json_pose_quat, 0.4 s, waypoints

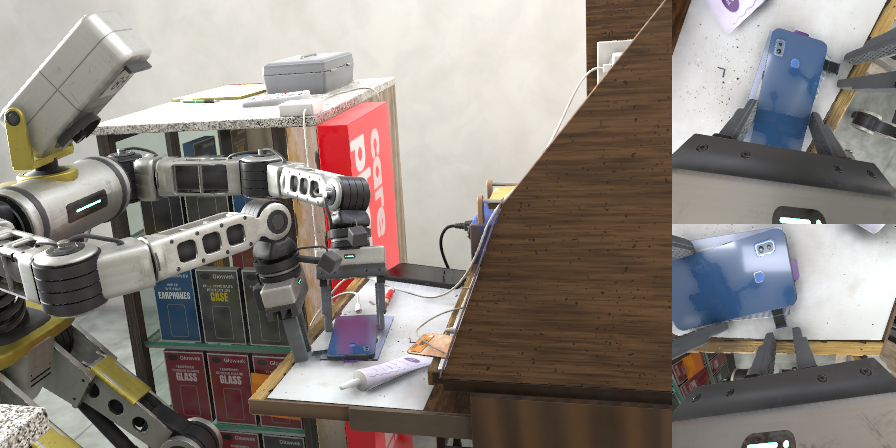R 532 -115 14, 15 3 -99, 21 -98 0, 24. L 589 -23 19, 8 -36 -93, -97 -23 0, 72. Camera 979 -1195 523, -32 91 -26, 95 30 -9
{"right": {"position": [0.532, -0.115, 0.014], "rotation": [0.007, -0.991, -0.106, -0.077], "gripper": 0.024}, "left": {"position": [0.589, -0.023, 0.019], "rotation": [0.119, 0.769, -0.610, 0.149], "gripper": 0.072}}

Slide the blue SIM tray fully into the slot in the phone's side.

{"right": {"position": [0.549, -0.113, 0.016], "rotation": [0.007, -0.991, -0.106, -0.078], "gripper": 0.000}, "left": {"rotation": [0.119, 0.767, -0.613, 0.149], "gripper": 0.068}}
